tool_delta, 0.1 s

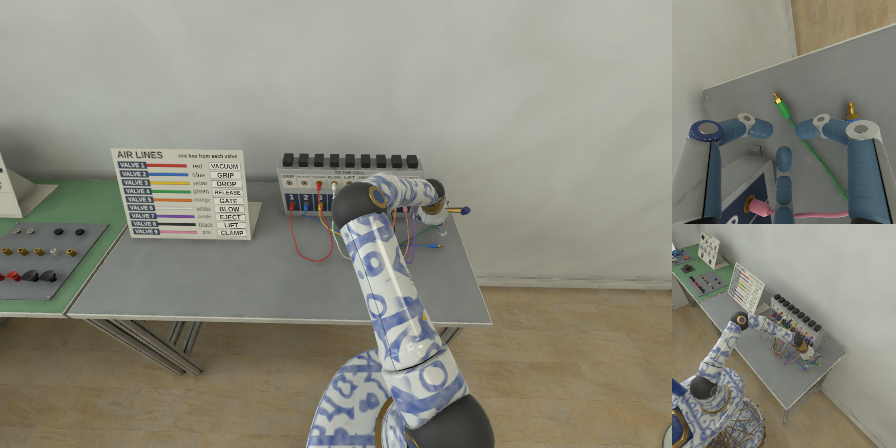R 341 688 637, 38 84 38, -59 54 -60, 28, tips 0 -22 132, 19 11 132, -19 11 132. Base. Head 0 48. Camera 1595, 0 74 67, 100 0 0

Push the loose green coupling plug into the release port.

R500491524500500501501t500499500i500500500m499501500 B500500500
